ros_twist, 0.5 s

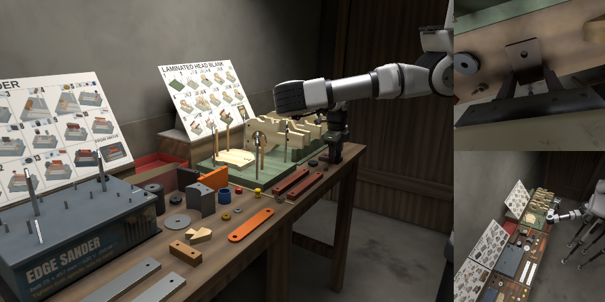R 560 -190 818, 0 -12 -99, 3 -99 12, 52. Base. Camera 110 920 1248, 64 -69 -33, -74 -67 -2

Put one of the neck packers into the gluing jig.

twist: {linear: {x: 0.018, y: 0.062, z: 0.157}, angular: {x: 0.00, y: 0.00, z: 0.00}}
gripper: {position: 0.042}
cmd_vel: {linear: {x: 0.000, y: 0.000}, angular: {z: 0.000}}
